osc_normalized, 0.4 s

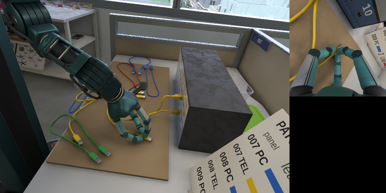R 471 -142 29, 57 -16 -81, 16 -94 29, 8, tips 0 -15 152, 6 3 151, -13 8 152. Base. Camera 474 -535 442, -2 82 -57, 100 7 7

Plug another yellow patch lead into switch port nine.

[0.006, -0.002, 0.090, 0.000, 0.000, 0.000, 1.00, 0.000, -0.017, 0.007, 0.025, 0.012, 0.014, -0.018, 0.012, 0.012, 0.000, 0.000, 0.000]
